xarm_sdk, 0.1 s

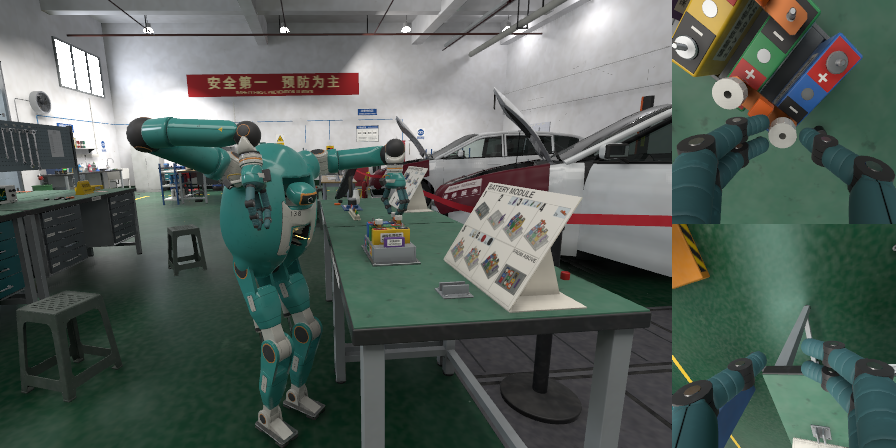R 395 -449 205, 28 -16 -95, -46 84 -28, 31, tips 0 -25 146, 12 24 147, -12 24 147. L 458 174 150, 0 -1 -100, -98 22 0, 27, tips 0 23 145, 12 -21 146, -12 -21 146. Base. Camera 1101 -1073 378, -58 79 -19, 81 59 -3
right.set_servo_cartesian([395.3, -448.8, 205.1, -163.6, 9.4, -148.4])
right.set_gripper_position(212)
right.move_thumb(0.0, -24.9, 145.6)
right.move_index(11.5, 23.8, 146.6)
right.move_middle(-11.5, 23.5, 146.6)
left.set_servo_cartesian([457.6, 173.7, 150.1, 180.0, -0.3, -102.7])
left.set_gripper_position(182)
left.move_thumb(0.0, 22.7, 145.2)
left.move_index(11.5, -21.4, 146.5)
left.move_middle(-11.5, -21.4, 146.5)
base.move(0.0, 0.0, 0.0)

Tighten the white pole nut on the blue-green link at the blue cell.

right.set_gripper_position(211)
right.move_thumb(0.0, -24.6, 146.0)
right.move_index(11.5, 23.9, 146.5)
right.move_middle(-11.5, 24.4, 146.6)
left.set_servo_cartesian([457.6, 172.6, 150.1, 179.5, -0.4, -73.7])
left.set_gripper_position(186)
left.move_thumb(0.0, 22.2, 145.1)
left.move_index(11.5, -20.9, 146.4)
left.move_middle(-11.5, -21.7, 146.8)
base.move(0.1, 0.1, 0.0)
